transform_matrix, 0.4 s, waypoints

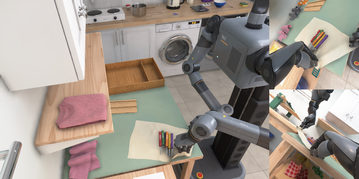R 290 126 829, 69 16 -70, 69 16 71, 0, tips 17 39 124, 24 54 126, 6 55 126, -13 50 122. L 392 253 884, -23 14 -96, -82 50 27, 0, tips 14 -39 124, 24 -49 125, 6 -51 127, -14 -42 56. Base. Camera 681 720 1699, -9 -76 -64, -99 16 -5
right matrix: -0.225 0.686 0.692 0.290 0.974 0.159 0.160 0.126 0.000 0.710 -0.704 0.829; gripper: 0.000; thumb: 0.017 0.039 0.124; index: 0.024 0.054 0.126; middle: 0.006 0.055 0.126; ring: -0.013 0.050 0.122
left matrix: -0.519 -0.822 -0.234 0.392 -0.855 0.499 0.140 0.253 0.002 0.272 -0.962 0.884; gripper: 0.000; thumb: 0.014 -0.039 0.124; index: 0.024 -0.049 0.125; middle: 0.006 -0.051 0.127; ring: -0.014 -0.042 0.056
base: 0.000 0.000 0.000

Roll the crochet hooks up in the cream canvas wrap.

right matrix: -0.225 0.690 0.688 0.288 0.974 0.158 0.160 0.125 0.001 0.707 -0.708 0.830; thumb: 0.018 0.051 0.120; index: 0.023 0.045 0.123; middle: 0.006 0.049 0.124; ring: -0.013 0.046 0.121
left matrix: -0.519 -0.822 -0.234 0.392 -0.855 0.499 0.140 0.254 0.002 0.273 -0.962 0.884; thumb: 0.019 -0.059 0.117; index: 0.023 -0.039 0.120; middle: 0.006 -0.040 0.120; ring: -0.013 -0.042 0.057
